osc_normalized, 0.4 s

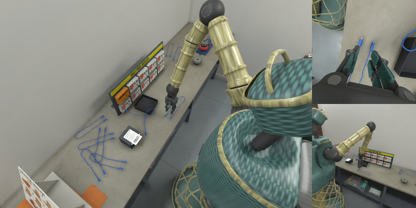R 518 -303 884, 0 5 -100, 100 -8 0, 34. Base. Camera 228 337 1912, 33 -49 -81, -86 -51 -4

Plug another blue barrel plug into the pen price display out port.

[-0.046, -0.009, -0.074, 0.000, 0.001, 0.008, 0.40, 0.000, 0.000, 0.000]
